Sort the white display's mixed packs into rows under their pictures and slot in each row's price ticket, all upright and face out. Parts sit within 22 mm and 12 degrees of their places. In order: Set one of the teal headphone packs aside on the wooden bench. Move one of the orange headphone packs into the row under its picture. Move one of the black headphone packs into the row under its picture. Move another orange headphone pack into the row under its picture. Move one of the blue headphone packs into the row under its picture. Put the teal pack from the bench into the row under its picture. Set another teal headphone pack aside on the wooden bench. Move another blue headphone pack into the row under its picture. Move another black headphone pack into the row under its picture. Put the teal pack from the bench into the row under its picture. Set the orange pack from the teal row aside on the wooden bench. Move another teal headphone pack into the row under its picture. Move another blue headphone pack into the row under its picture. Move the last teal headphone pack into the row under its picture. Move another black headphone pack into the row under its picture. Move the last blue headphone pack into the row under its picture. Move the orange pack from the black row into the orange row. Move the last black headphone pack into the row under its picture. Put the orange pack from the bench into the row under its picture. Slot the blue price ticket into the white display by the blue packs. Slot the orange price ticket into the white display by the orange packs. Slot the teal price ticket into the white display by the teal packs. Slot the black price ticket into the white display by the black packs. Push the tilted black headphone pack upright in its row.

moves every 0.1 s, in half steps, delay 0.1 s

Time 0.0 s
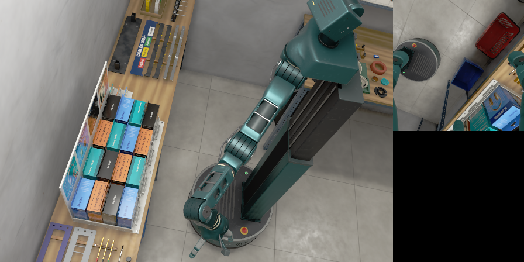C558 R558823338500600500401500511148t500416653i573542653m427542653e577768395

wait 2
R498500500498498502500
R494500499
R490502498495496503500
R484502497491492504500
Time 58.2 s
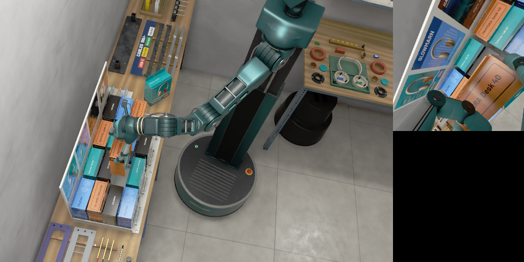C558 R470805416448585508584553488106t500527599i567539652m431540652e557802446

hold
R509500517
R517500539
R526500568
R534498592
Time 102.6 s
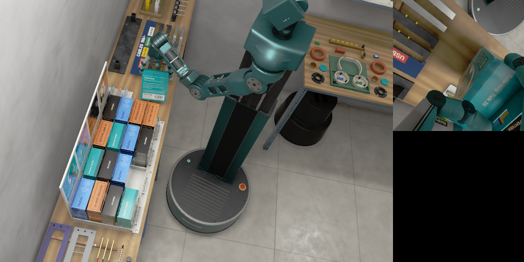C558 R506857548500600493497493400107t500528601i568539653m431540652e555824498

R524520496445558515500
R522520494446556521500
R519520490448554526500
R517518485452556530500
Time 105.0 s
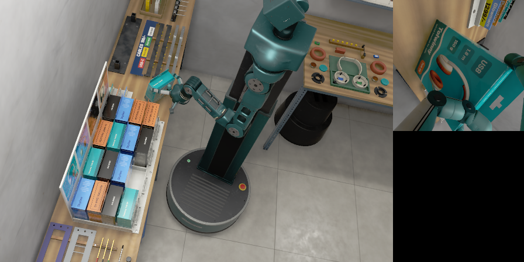C558 R519871526442556559461417540107t500528601i568539653m432539652e599844467

R485508513
R483508517500500498500
R483506515
R489506509
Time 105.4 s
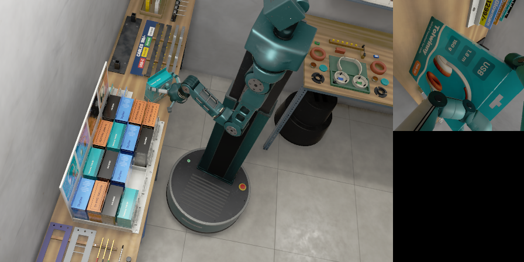C558 R516872529441555559461417540107t500528601i568539652m431540652e597844468

hold
hold
hold
Rt500499499i500500501m499501500
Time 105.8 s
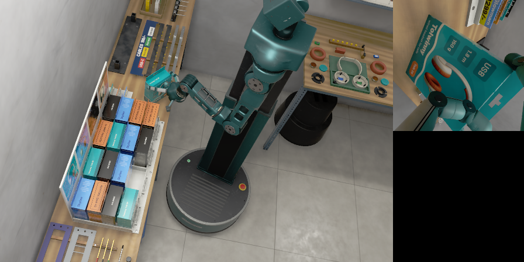C558 R515873530442556559461417540107t500528601i568539652m431540652e595844469

Ri498499502m500500501
Ri497498502
Ri497498502m502499502
Ri498499501
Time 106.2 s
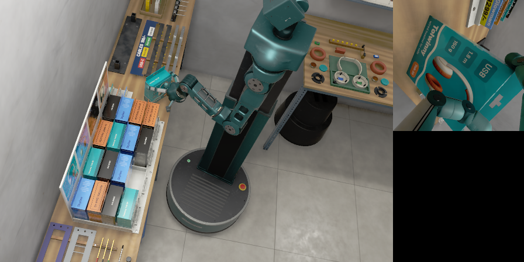C558 R515873530442556559461417540109t500527600i569540653m429541652e595844469

Rt500501501i499500501m504498502
hold
hold
hold
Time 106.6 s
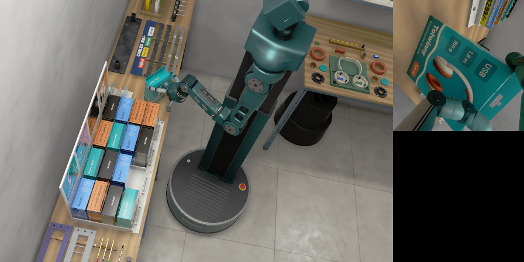C558 R515873530442556559461417540110t500528601i570540653m429541653e595844469

hold
hold
R498484498502498500500
R496462494504492500500
R487434487508482501500
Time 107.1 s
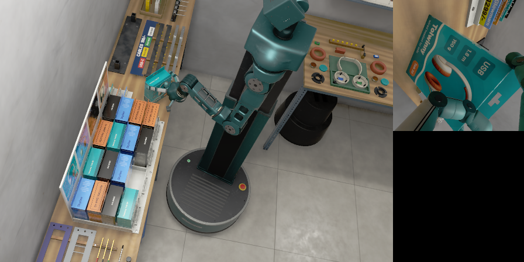C558 R515871530441556559460417539109t500528601i570540654m430540653e595844469

R476416482514468501500t500499499i502501499m499501499
R458418475526444498500
R442426475538424497500
R440440475546416494500
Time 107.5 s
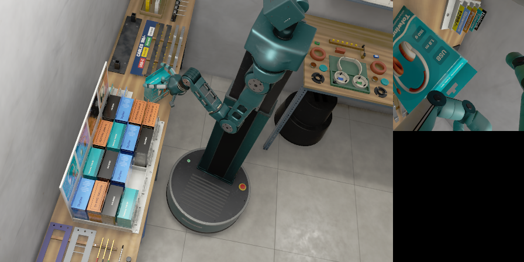C558 R507854525425549545451414513110t500527600i571541653m430540653e592843471

R446448478550414492500t500500501
R459456485553416490500t500501502
R469462491555418487500m499500500
R482468495559420483500
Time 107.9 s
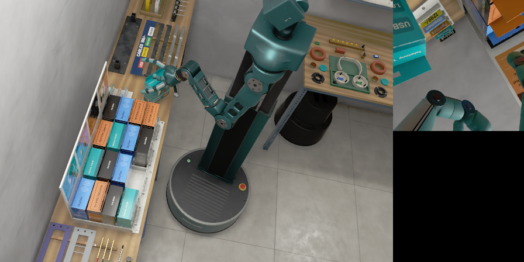C558 R497844520411544510457423452111t500528601i571541653m429541652e586842475

R490476499563424481500t500499499
R496484500567428480500t500499499
R500490498568430478500
R503498494570434476500t500499499
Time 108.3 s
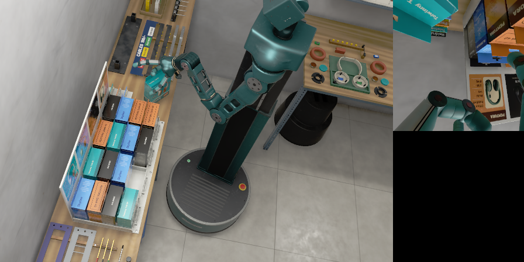C558 R495839519418555487483455412111t500527601i571541653m429541652e581840480

R503504490574438474500t500500498
R503508486576442472500t500500499
R503508484578444471500
R501502488582448471500
